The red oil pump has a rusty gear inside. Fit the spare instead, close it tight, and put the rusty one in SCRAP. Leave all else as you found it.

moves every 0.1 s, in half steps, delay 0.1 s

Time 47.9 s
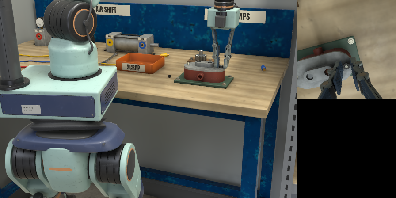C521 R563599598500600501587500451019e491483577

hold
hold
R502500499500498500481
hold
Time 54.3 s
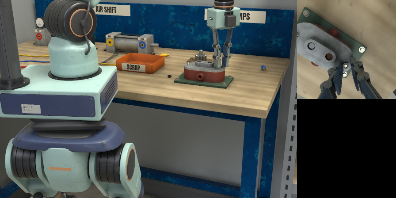C521 R563599598500600500598500521019e494482571

R498500501500614500500
R500500500500606500500
R502500499500564500500
R500500500500522500500
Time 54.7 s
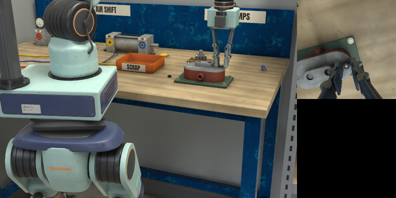C521 R563599598500600500588500452019e491483577

hold
hold
R500500500500498500481
hold
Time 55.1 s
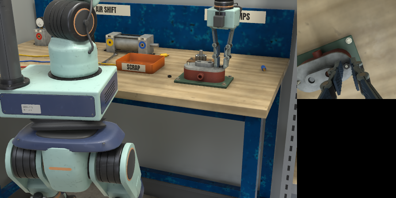C521 R563599598500600500587500450018e491483577

R500500500500500500500
R502500499
hold
hold
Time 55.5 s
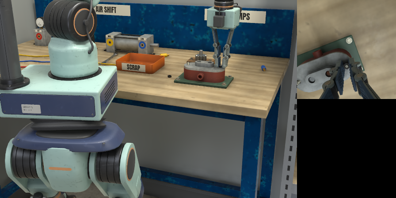C521 R563599598500600500587500450012e491483577

R502500499500492500500
R502500499500452500500
R502500499500408500500
R502500499500388500500
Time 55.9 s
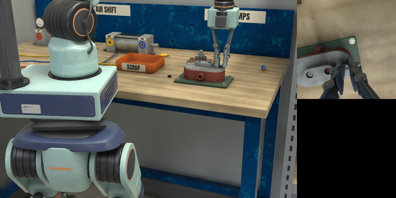C521 R563599598500600500599500484012e492482575

R502500499502386499500
R502500499502386499500
R504498499502386499500e519494463
R504498499500386497500
